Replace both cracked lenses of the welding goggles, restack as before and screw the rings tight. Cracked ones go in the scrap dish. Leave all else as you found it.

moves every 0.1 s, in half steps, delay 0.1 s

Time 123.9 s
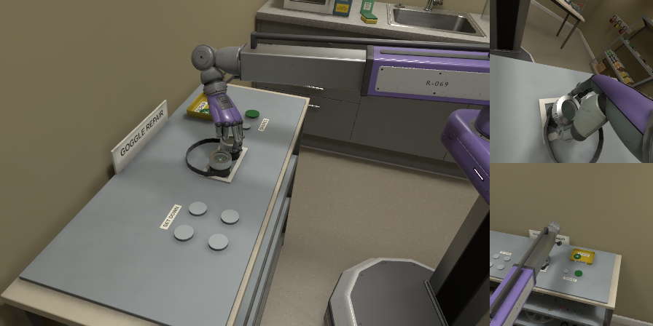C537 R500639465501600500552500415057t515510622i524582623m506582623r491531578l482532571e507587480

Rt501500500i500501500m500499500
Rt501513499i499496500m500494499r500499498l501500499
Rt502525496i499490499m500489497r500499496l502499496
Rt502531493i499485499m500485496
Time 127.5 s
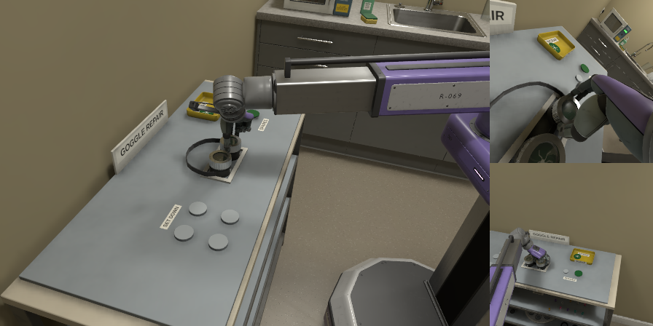C537 R500640465499600500525500597052t515514622i524580623m506581623r492528564l483531556e524587437

R502500499499584498500
R502498499499582498500
R502498499499564498500t505526493i497484498
R502498499500538500500
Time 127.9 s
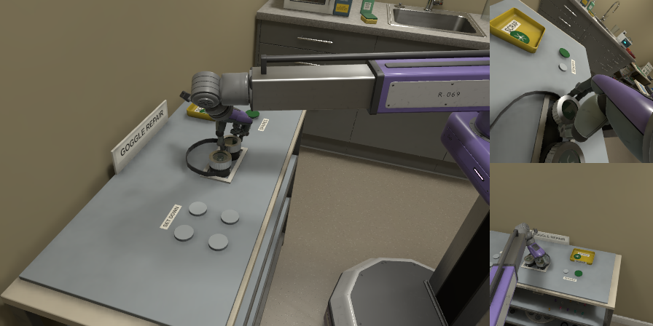C537 R500640465500600500567500574052t513514622i525580623m506581623r492528564l483531556e511587440

Rt506525494m499482496
hold
Rt508523495i496486499
Rt509523495m499483496
Rt509522495
Rt509523495
R503498501500500500500t504512498i498492499m500491498
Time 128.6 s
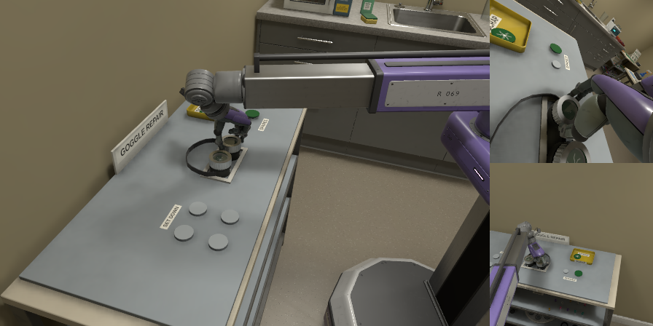C537 R500640465500600501575500566052t513514622i525580623m506581623r492528564l483531556e507587442

R503498501500496500500t499500500i500499500m501500500r499500500
R503498501500494500500t499500500i500501500m500501500r500499500
R502498499500494500500t500499500m500501500r501500500
R500498500500496500500i500501500m500501500r500500499
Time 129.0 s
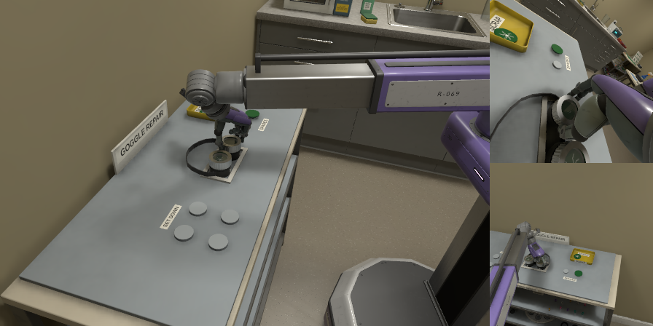C537 R501640465500600500573500568055t512512622i525582623m506583623r492528565l483531556e508587442

Rt500499500m500501500
Rt500495500i500504500m500505500r499500500
Rt501496500i499505500m500506500r500500503l499501504
Rt502497500m500504500r499502507l499500505
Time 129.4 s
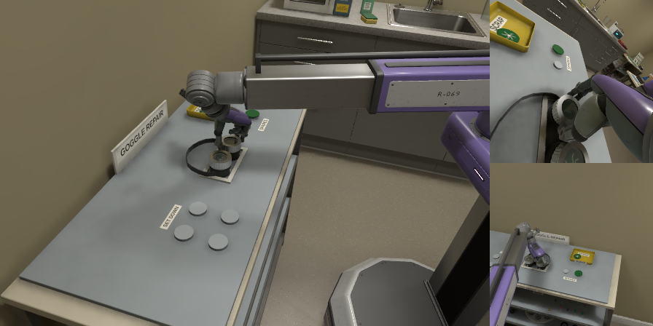C537 R500640464500600501572500569061t512509622i525585623m506586623r492528565l483531557e508587441

Ri499501500m500501500r500501507l500500510
Rt502500500m500499500l500500506
R504498503r500501503l500500506
Rr499501503l500501506
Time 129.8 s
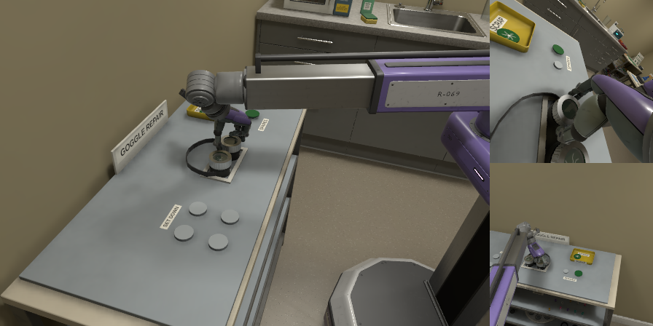C537 R500640464500600501572500569065t515507622i524587623m506588623r492529573l482531565e508587441

R502498504r499501503l500500504
Rr500501503l500501502
Rr500501502l500501502
hold
hold
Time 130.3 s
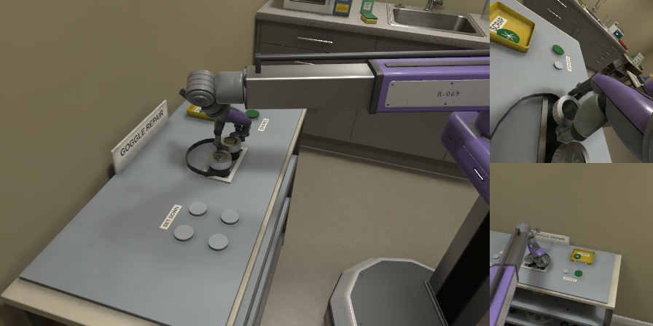C537 R500640465500600501572500569065t515508622i524587623m506588623r492531578l482532570e508587442

R503492501
R502484499
R501470497500498500500
R499460494
R496466479500494500500
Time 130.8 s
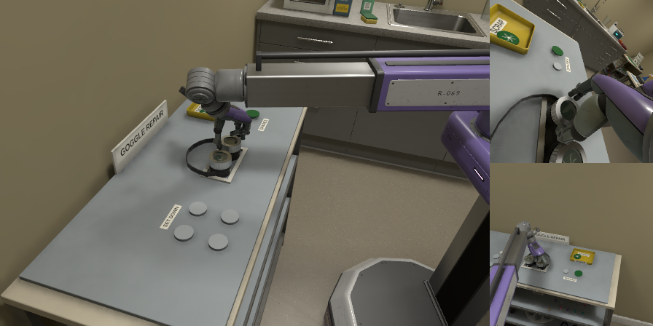C537 R500637465500600501572500570065t515508622i524587623m506588623r491531578l482532570e508585441

R489478463500492500500
R483490441500486500500
R480494431500484500500
R482498435498484501500
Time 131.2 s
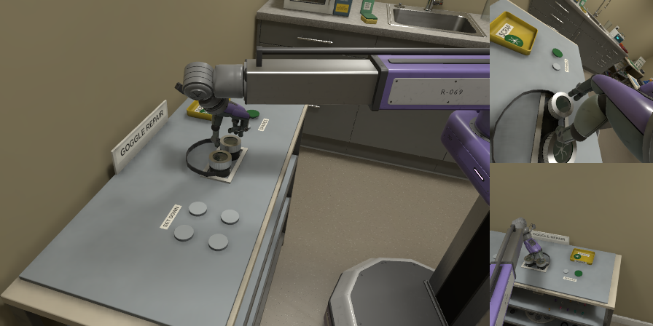C537 R498633458500600501568499573065t515508622i524587623m506588623r491531578l482532570e507581435

R485498449498488501500
R489498463498492501500
R493498474500494500500
R496498484
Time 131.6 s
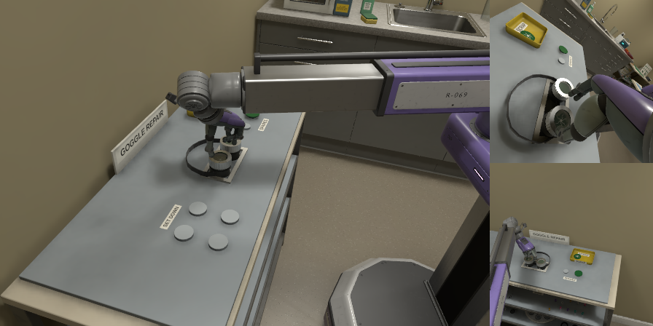C537 R495633448500600500562500579065t515508622i524587623m506588623r491531578l482532570e506581425

R498498492
hold
R503498501
hold
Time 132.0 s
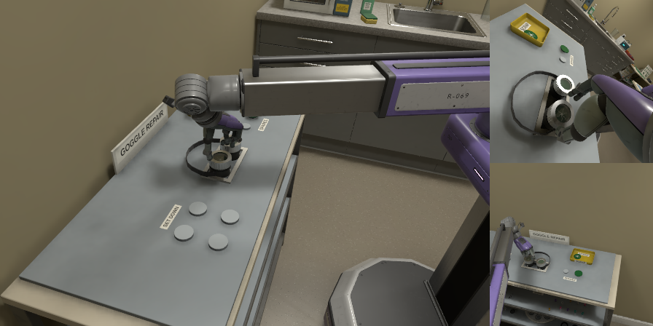C537 R494633445500600501560499580065t515508622i524587623m506588623r491531578l482532570e505581423

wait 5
R503504501500504500500
R503514501500508500500
R501526502498510501500
R501530502498510501500
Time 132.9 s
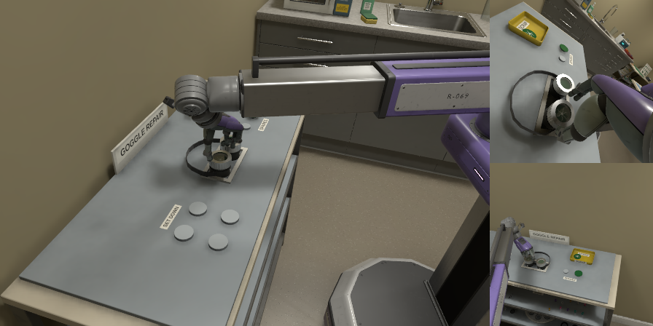C537 R494634445500600501562499578065t515508622i524587623m506588623r491531578l482532570e505582423

R501526502
R503518501
hold
hold
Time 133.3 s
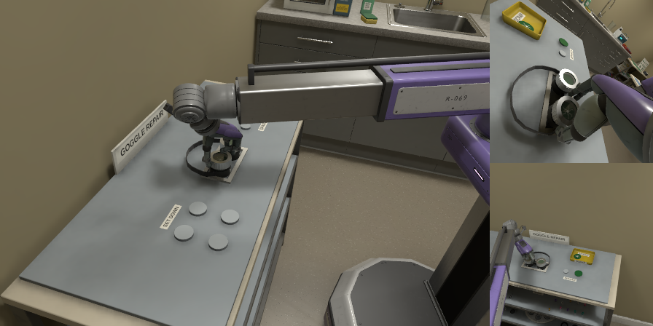C537 R494639445500600500566500575065t515508622i524587623m506588623r491531578l482532570e504587424

hold
Rt500504500i500497500m500497500
Rt500505500i500494500m500495500
Ri500496500
Rt500503500i500496500m500495500
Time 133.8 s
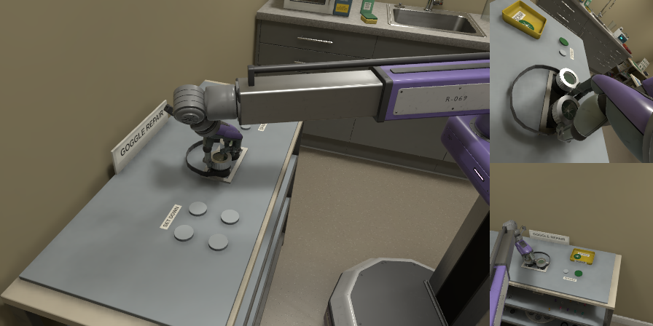C537 R494640445500600500566500575058t515511622i524583623m506584623r491531578l482532570e504587424

Ri500501500m500495500
Rt500508499i499496500m500494499r500500498l501500499
Rt501520497i499490500m500489498r500499496l501499496
Rt502529493i499485499m500484496l502499496
Rr500499496l502499496
Rt502530492i499484498m500482495r500499496l502500496
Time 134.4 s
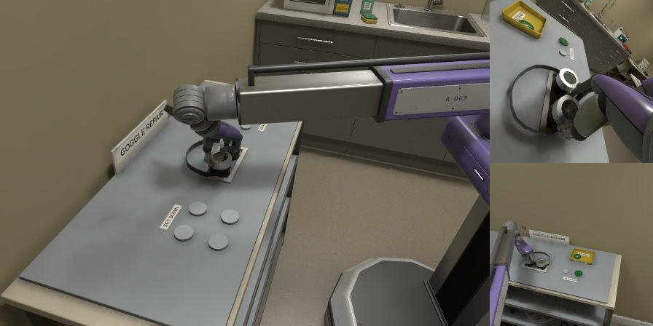C537 R494640445500600500566500575052t515514622i524581623m506581623r492530575l483531566e504587424

R501498502r500499496l501500496
Rr500499496l501499496
Rr500499496l500499496
R501498502500496500500
R501498502500480500500r500499496l500500497
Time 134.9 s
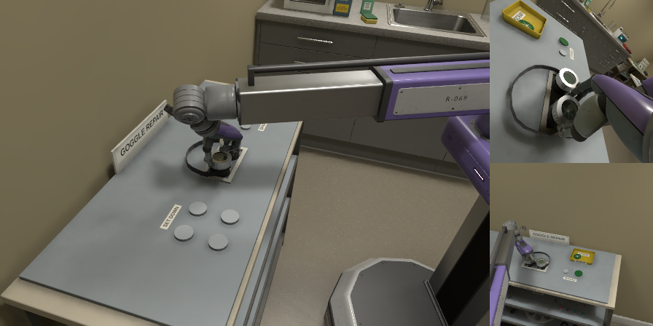C537 R494640445500600500566500575052t515514622i524580623m506581623r492529570l484530561e504587424

R503498501500460500500r500499496
R503500501500432500500
R503500501501410502500t502529492i498485499m499483496r500500496l501501499
R501498502501394502500
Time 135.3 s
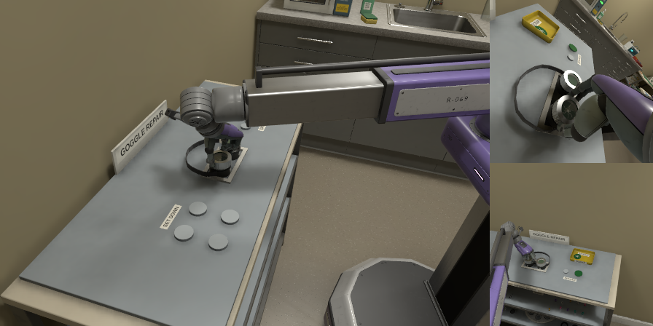C537 R494640445500600500547500588052t515514622i524580623m506581623r492528567l483530558e509587422

R501498502501386502500
R501498502500382500500
R503498501500382500500
R503498501499382503500
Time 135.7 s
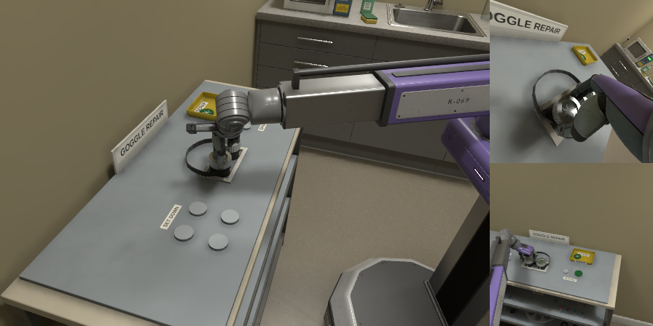C537 R494640445501600500477501597052t515514622i524581623m505581623r492528565l484531556e529587422

R503500501499384503500
R504498503499382503500
R501498502498384501500
R501498502498384501500
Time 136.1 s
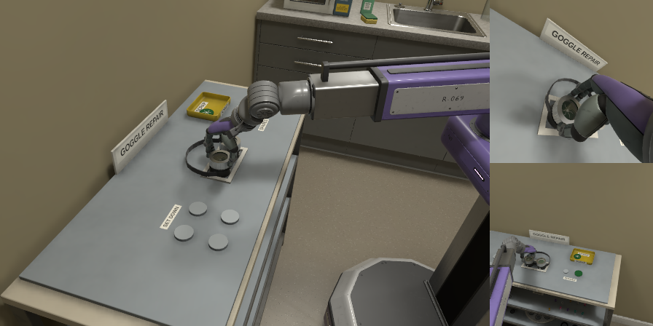C537 R494640445501600500416501554052t515514622i524581623m505581623r492528565l484531556e544586434

R501498502498384501500
R502498504496382502500
R499498503496382500500
R499498503496382500500
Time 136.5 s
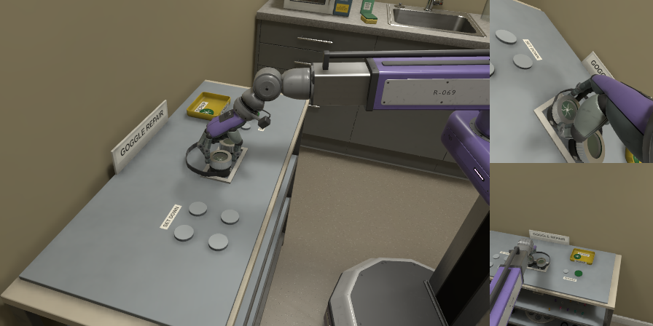C537 R494639445501600501402501482052t516514622i524581623m505581623r492528565l484531556e546586450

R498498501497382499500t500529492i499484498m501483496r500501498
R501498502497382499500
R501498502497380499500
R501498502496382497500
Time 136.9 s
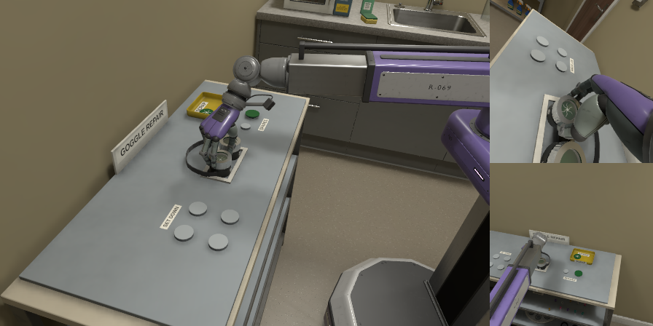C537 R494639445500600502441501419052t516514622i524581623m506581623r492529565l484531556e532586464

R500498500498380496500t500527493i498485499m500484496l500500501
R500498500498384496500t500526493i498486499
R500498500498392496500t500525494m500485497
R501498502498412496500
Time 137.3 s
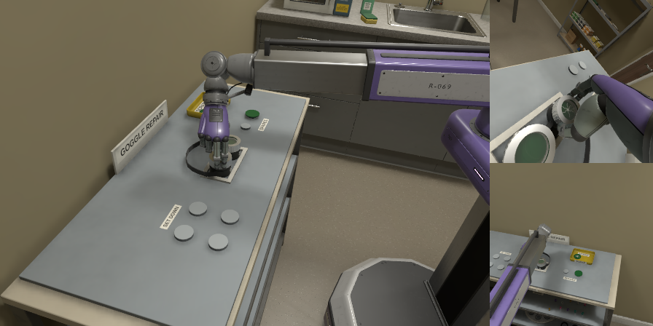C537 R494639445499600501513501401052t515514622i524581623m506581623r492529564l483531556e512587467

R500498500501434497500t500519496i499490500m500489498
R500498500501464497500t500507499i499496500m500496499r500500499
Rt500499500i500501500m500500499r500500501l501500500
R501496502499498498500m500501500r500500501l501500500
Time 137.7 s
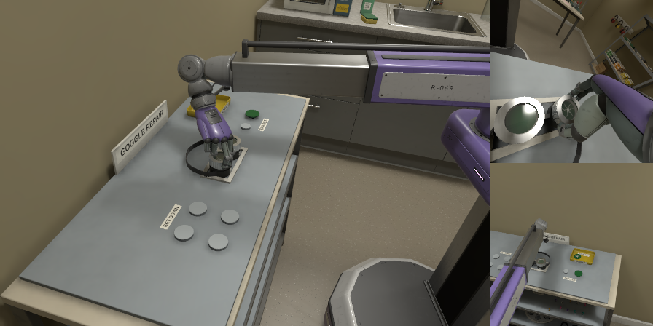C537 R494639445499600501556501417053t515514622i524581623m506582623r492529564l483531556e501587462

R501494502500504500500t500499500r500500499l500500499
R501492502500516500500i500501500m500501500r500500499l499500500
R503490501500534500500t500497500i500503500m500502500
R503492501500566500500t500494500i500505500m500505500r500500503l500500502
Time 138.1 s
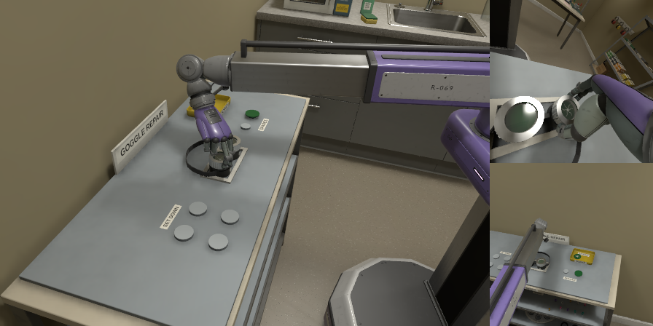C537 R494639445500600501554500416057t515512622i524583623m506584623r493529564l483531556e501586463

R503494501500594500500t500496500i499504500m500504500r499501506l501499506
R503498501498614501500i499502500m500502500l500500510
R503498501498616501500t500501500i499500500r499501504l500501510
R504498503498618501500i500499500r500501503
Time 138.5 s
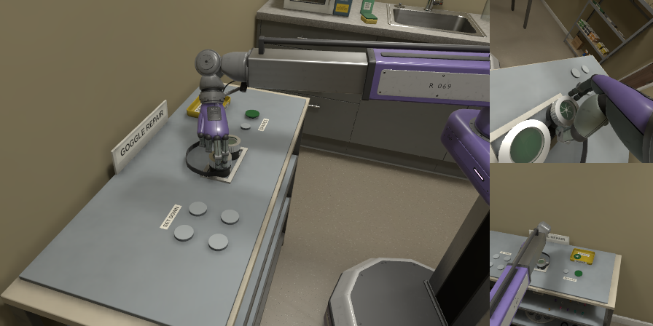C537 R494638445501600501504501400066t515507622i524588623m506588623r492530570l483530561e513586467

R504496500501618502500r500501503l500502504
R504498500501618502500r500501503l500501502
R504498498501618502500r499501503l500501502
R503498501501618502500l500501502
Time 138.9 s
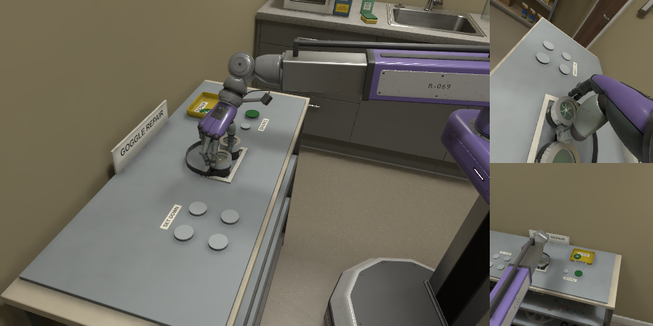C537 R494638445501600500434501425064t515508622i524587623m506588623r492531575l482532567e534585464

R503498501501618502500r500500502
R502498499502616504500
R501498497502616504500l501500501
R501498497501616502500
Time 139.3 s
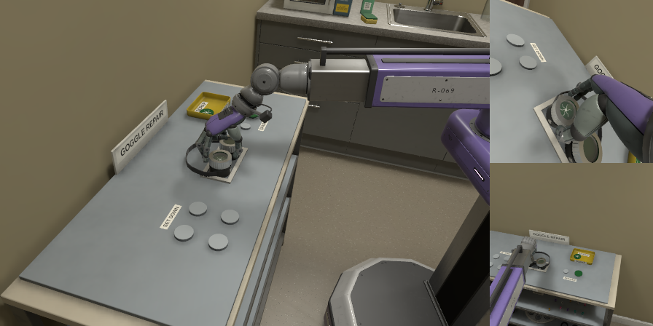C537 R494638446502600499400502491064t515508622i524587623m506588623r491532577l481533569e546585449

R500498500503618501500
R501498502503618501500l500500501
R501498502504618500500
R501498502503618501500
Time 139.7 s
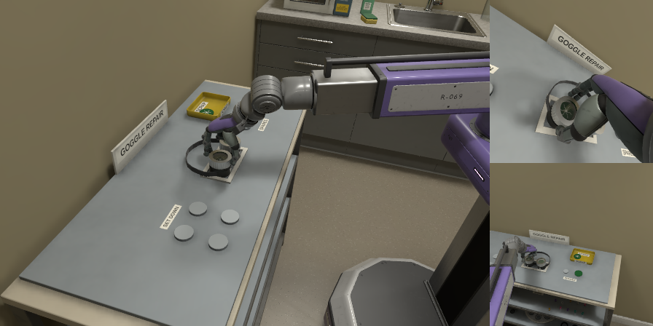C537 R494638445500600498421501561064t515508622i524587623m506588623r492532578l482532570e543585433

R500498500502618499500
R500498500502618499500
R501498502501620497500
R501498502501620497500
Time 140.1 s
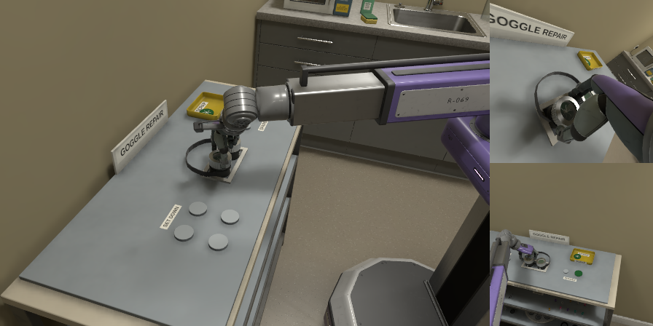C537 R494638445499600499485501599064t515508622i524587623m506588623r492532578l482532570e528586422

R501498502501614497500t500501500i500499500m500498500
R500500500501592497500t500504500i500498500
R502504499501564497500t500511499i500494500m500495499r500499497l501499498
R503504501501534497500t500502500i500497500m500498500r499500500l500500501
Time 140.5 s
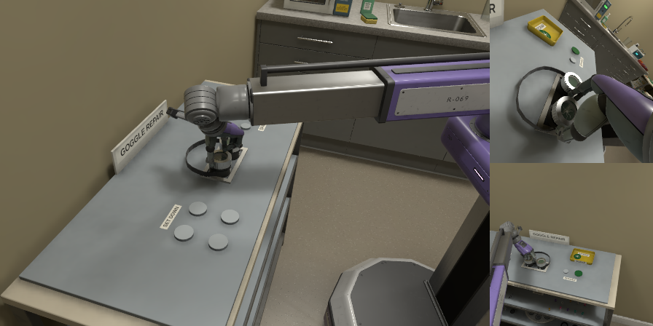C537 R494638445498600500553501585062t515509622i524586623m506586623r492532578l482532570e508586422

R504502503499514498500t500501500i500495500m500495500
R504500503499504498500t500496500i499500500m500495500r500500501
hold
Rt501510499i500495500r500499498l501500499
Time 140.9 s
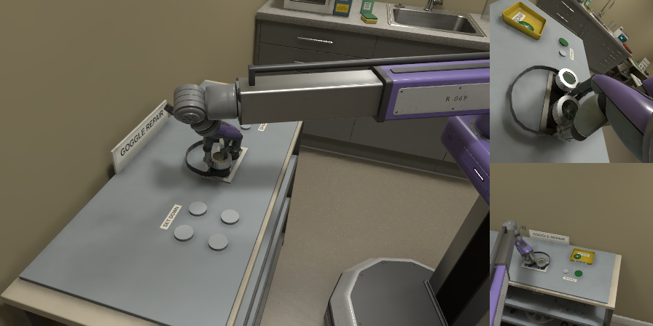C537 R494639445499600500566500575056t515511622i524582623m506582623r491531578l481532570e504587424

R500498500t501522496i500488499m500490498r500499496l502499496
Rt502531493i499483499m499485497
Rr500499496l502500496
Rt502530492i498482498m500482496r500499496l502500496
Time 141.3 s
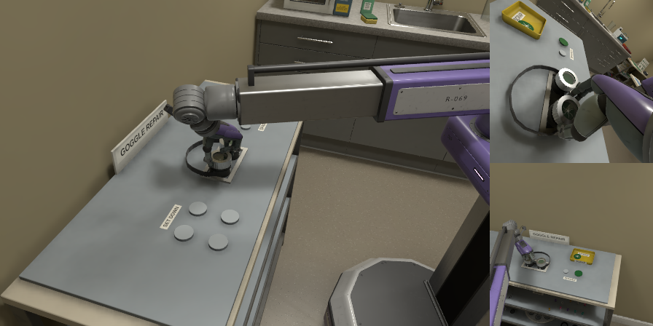C537 R494639445500600500566500575052t515514622i524581623m506582623r491531576l482531567e504587424

R503498501500490500500r500499496l501500496
R503498501500472500500m500483496r500499496l501499496
R503498501500446500500r500499496l501499496
R501498502498420501500r500499496l501500496
